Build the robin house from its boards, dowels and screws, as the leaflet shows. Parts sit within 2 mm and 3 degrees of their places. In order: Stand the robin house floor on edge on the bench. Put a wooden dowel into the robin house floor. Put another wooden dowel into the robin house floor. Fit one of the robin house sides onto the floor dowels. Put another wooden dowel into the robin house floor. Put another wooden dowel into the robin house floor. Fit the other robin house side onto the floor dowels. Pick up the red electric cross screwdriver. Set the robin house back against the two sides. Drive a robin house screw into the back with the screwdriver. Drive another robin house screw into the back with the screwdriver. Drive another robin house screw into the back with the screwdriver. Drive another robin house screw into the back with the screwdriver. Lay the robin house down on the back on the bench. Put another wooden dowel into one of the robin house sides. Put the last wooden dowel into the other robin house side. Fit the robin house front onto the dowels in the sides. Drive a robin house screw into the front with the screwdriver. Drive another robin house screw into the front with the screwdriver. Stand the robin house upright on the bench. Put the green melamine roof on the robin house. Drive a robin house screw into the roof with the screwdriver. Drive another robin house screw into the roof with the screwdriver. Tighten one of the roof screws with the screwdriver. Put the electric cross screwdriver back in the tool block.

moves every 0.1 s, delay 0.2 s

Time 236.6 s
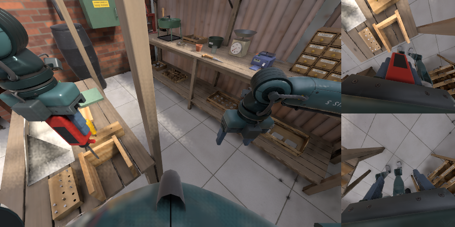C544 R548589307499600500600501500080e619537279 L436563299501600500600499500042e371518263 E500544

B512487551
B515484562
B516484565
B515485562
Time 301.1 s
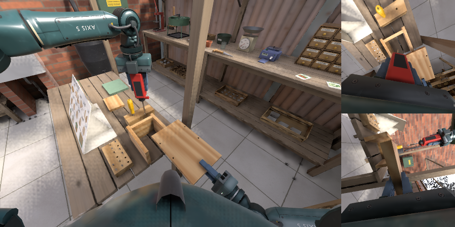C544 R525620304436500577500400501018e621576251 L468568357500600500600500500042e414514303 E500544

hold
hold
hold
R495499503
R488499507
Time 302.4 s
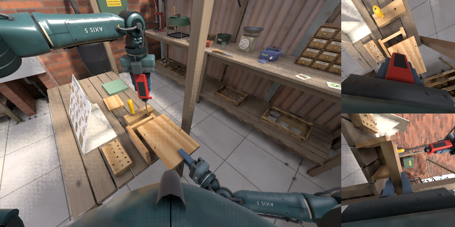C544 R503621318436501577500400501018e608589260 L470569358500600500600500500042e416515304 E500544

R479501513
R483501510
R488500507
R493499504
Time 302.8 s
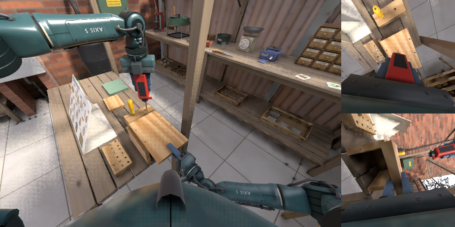C544 R492622324436500577501400500018e598595267 L470569358500600499600500500042e416515304 E500544

R496498501
hold
R500498500501501501500
hold
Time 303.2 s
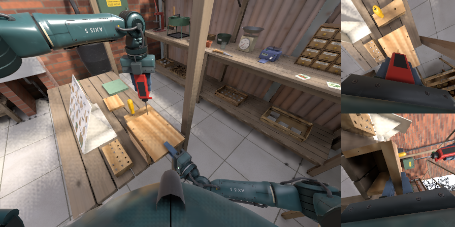C544 R490622326436500577501400500018e594597268 L470569358500600499600500500042e416515304 E500544

hold
hold
R498499498
R497500497
R496501496
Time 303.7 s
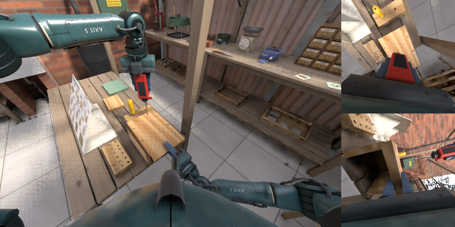C544 R490622326436500577500400500018e594597268 L470569358500600499600500500042e416515304 E500544

R496501496501499501500
hold
hold
hold
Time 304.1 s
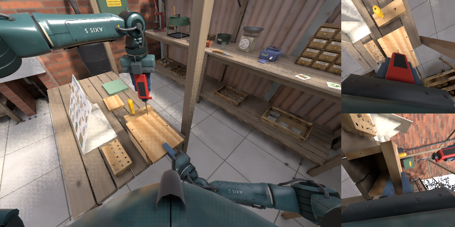C544 R488623325436500577500400501018e593598268 L470569358500600499600500500042e416515304 E500544

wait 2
R500499499
R500501499501500501500
R500503500
R500503500500500500500
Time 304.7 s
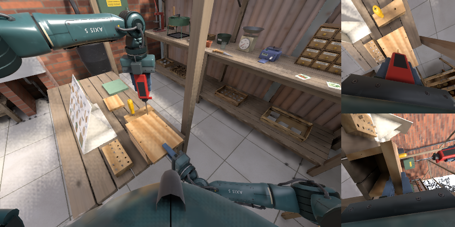C544 R488623325436500577500400501018e593598268 L470569358500600499600500500042e416515304 E500544

hold
hold
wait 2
L495499498
L488499496
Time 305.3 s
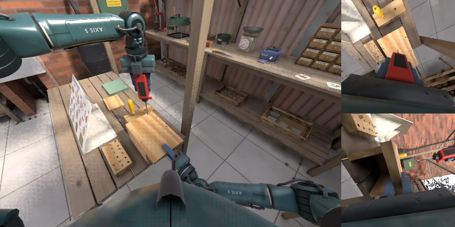C544 R488624325436499576501400500018e592598268 L470569358500600500600500500042e416515305 E500544

L479499493501501501500
L471500490
L466501488500501500500
L464502487
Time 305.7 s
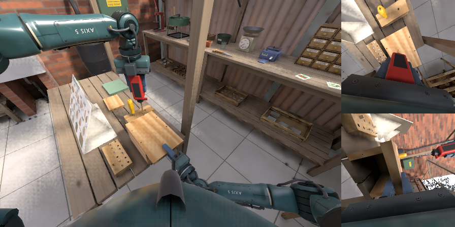C544 R488624325436499576501400500018e592598268 L464569356499600500600501499042e412515303 E500544

L471505489500499499500
L479507492500499499500
L489507495
L495505498e496500497
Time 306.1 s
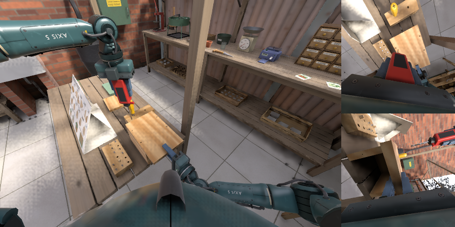C544 R488624325436499577501400500018e592598268 L450571351500600501600500499042e399516297 E500544

Le500498499
L500500500
hold
hold
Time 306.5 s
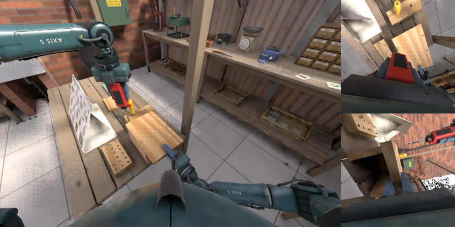C544 R488624325436499577501400500018e592598268 L448573350500600500600500499042e396517295 E500544

hold
L497503498
L493509495
L487519491500499499500
L482527488
L478534485
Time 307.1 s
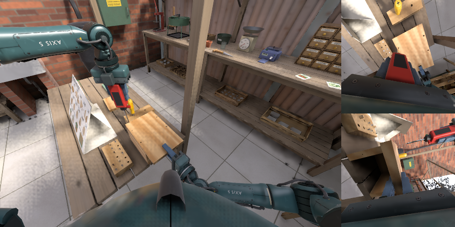C544 R488624325436499577501400500018e592598268 L447575350500600501600500499042e395518294 E500544

L475537484499500500500
L475539484e481514485
L477538485
L484531489
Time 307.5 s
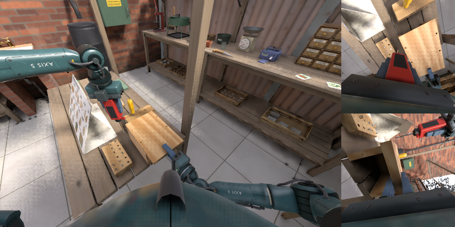C544 R488624325436499577501400500018e592598268 L438589344501600500600499500042e386524289 E500544

L491524493
L496516497
L498508499
L499502500
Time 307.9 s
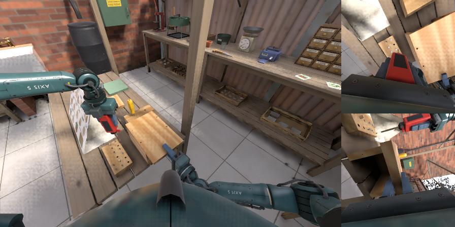C544 R488624325436499577501400500018e592598268 L430603339501600500600499500042e381530285 E500544

hold
hold
hold
hold
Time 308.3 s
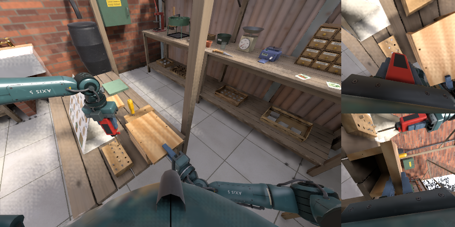C544 R488624325436499577501400500018e592598268 L430606339501600500600499500042e381531285 E500544

L500500498
L500502496
L499504494
L499505494
L499504495
L500503497
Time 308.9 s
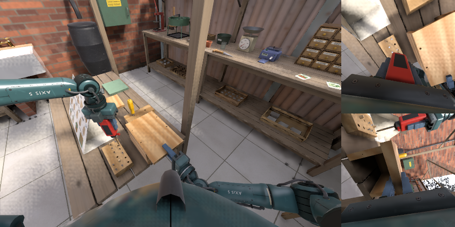C544 R488624325436499577501400500018e592598268 L430607338501600500600499500042e381531284 E500544

L500501499
hold
hold
hold
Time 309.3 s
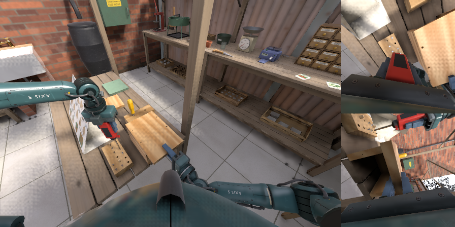C544 R488624325436499577501400500018e592598268 L430609337501600500600499500042e380532283 E500544

L500499500
L500501500
L500504500
L499506500
L499506500
hold
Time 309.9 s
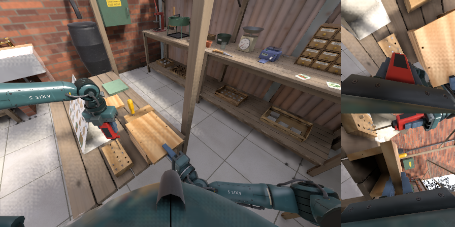C544 R488624325436499577501400500018e592598268 L430610337501600500600499500042e380532284 E500544

L500502500
L500501500
hold
hold
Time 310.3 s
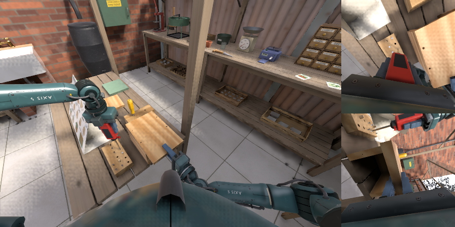C544 R488624325436499577501400500018e592598268 L429611337501600500600499500042e380533284 E500544

L500501500
hold
hold
hold
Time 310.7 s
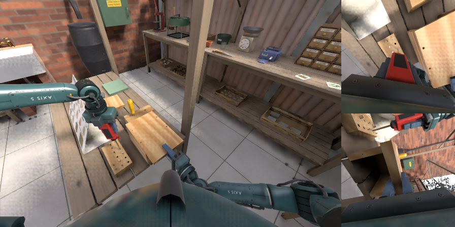C544 R488624325436499577501400500018e592598268 L429611337501600500600499500042e380533284 E500544

hold
hold
hold
L500499500
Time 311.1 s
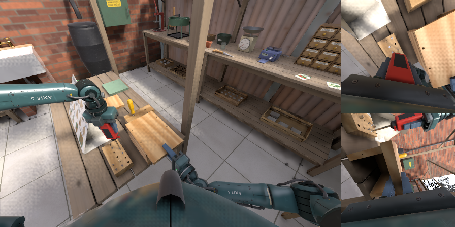C544 R488624325436499577501400500018e592598268 L429611337501600500600499500042e380533284 E500544

L500497500
L500495500
L500493501
L500492500
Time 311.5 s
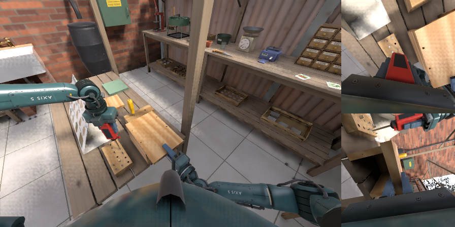C544 R488624325436499577501400500018e592598268 L429610337501600500600499500042e380533284 E500544

L500492500
L501491500
L501490500
L500490500
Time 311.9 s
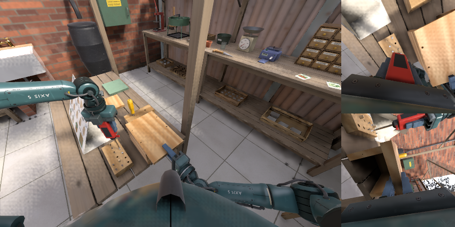C544 R488624325436499577501400500018e592598268 L429608337500600500600500500042e380532283 E500544

L500490500
L500490500
L500489500
L500489500
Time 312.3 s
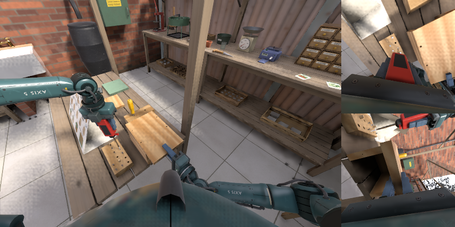C544 R488624325436499577501400500018e592598268 L429604337501600500600499500042e380531283 E500544

L500489500
L500488500
L501484501
L506476505501501502500
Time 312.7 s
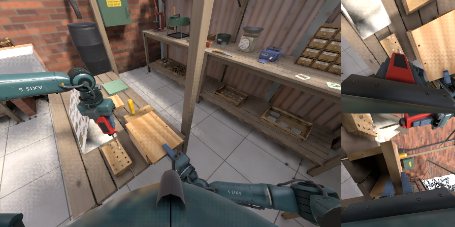C544 R488624325436499577501400500018e592598268 L429600337501600500600499500042e379529282 E500544

L512470510502503503500
L519465516502504504500e518482516
L524462520502503503500e524480520
L527462522e527479520
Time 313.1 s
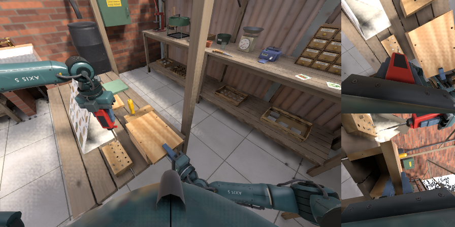C544 R488624325436499577501400500018e592598268 L432591339498600501600502498042e381526284 E500544

L527466521500499499500
L523475517499497497500
L518485513498497497500
L511495508499498497500
